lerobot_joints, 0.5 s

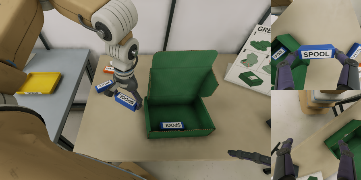R joints 115 48 -102 141 -68 7 99, 297 -205 953, 10 25 -96, 6 97 25, 126, tips 0 -75 146, 0 74 147. L joints 116 33 -112 127 -72 11 91, 316 228 924, 0 1 -100, 3 100 1, 92, tips 0 56 147, 0 -52 147. Torso joints 475. Base. Head 32 50. Camera 88 41 1340, 54 34 -77, 54 -84 0
{"right_j1.pos": 114.8, "right_j2.pos": 48.0, "right_j3.pos": -101.5, "right_j4.pos": 140.7, "right_j5.pos": -67.6, "right_j6.pos": 7.3, "right_j7.pos": 99.0, "right_grip.pos": 100, "right_thumb_x.pos": 0.0, "right_thumb_y.pos": -74.6, "right_thumb_z.pos": 146.2, "right_index_x.pos": 0.0, "right_index_y.pos": 73.9, "right_index_z.pos": 147.1, "left_j1.pos": 116.0, "left_j2.pos": 32.8, "left_j3.pos": -111.7, "left_j4.pos": 127.2, "left_j5.pos": -71.7, "left_j6.pos": 11.3, "left_j7.pos": 90.9, "left_grip.pos": 73, "left_thumb_x.pos": 0.0, "left_thumb_y.pos": 56.5, "left_thumb_z.pos": 146.6, "left_index_x.pos": 0.0, "left_index_y.pos": -52.1, "left_index_z.pos": 147.2, "t1.pos": 475.1, "forward.pos": 0.0, "left.pos": 0.0, "turn_left.pos": 0.0, "pan.pos": 32.4, "tilt.pos": 50.0}

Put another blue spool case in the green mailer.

{"right_j1.pos": 114.7, "right_j2.pos": 48.0, "right_j3.pos": -101.5, "right_j4.pos": 140.8, "right_j5.pos": -67.6, "right_j6.pos": 7.2, "right_j7.pos": 99.0, "right_grip.pos": 100, "right_thumb_x.pos": 0.0, "right_thumb_y.pos": -74.6, "right_thumb_z.pos": 146.1, "right_index_x.pos": 0.0, "right_index_y.pos": 74.0, "right_index_z.pos": 147.0, "left_j1.pos": 112.6, "left_j2.pos": 12.2, "left_j3.pos": -107.1, "left_j4.pos": 112.4, "left_j5.pos": -70.7, "left_j6.pos": 14.0, "left_j7.pos": 118.6, "left_grip.pos": 61, "left_thumb_x.pos": 0.0, "left_thumb_y.pos": 36.7, "left_thumb_z.pos": 146.7, "left_index_x.pos": 0.0, "left_index_y.pos": -22.1, "left_index_z.pos": 144.3, "t1.pos": 475.2, "forward.pos": 0.0, "left.pos": 0.0, "turn_left.pos": 0.0, "pan.pos": 32.4, "tilt.pos": 50.0}
